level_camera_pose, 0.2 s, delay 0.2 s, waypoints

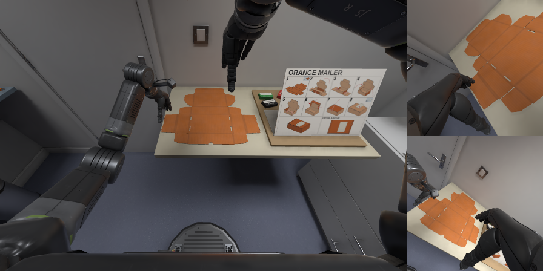R 65 183 359, 0 100 0, 0 0 100, 96, tips 15 -12 123, 21 106 124, 4 106 125, -13 107 122, -28 104 102. L -181 450 506, -1 97 -24, -15 -24 -96, 96, tips 15 12 123, 21 -106 124, 4 -106 125, -13 -107 122, -28 -104 102. Base. Camera 1444, 0 77 64, 100 0 0
R516546340500600500500500600096t500500500i500500500m500500500r500500500l500500500 L455612377499597476485476404096t500500500i500500500m500500500r500500500l500500500 B500500500

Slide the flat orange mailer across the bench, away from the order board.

L457611377496597476483475405096
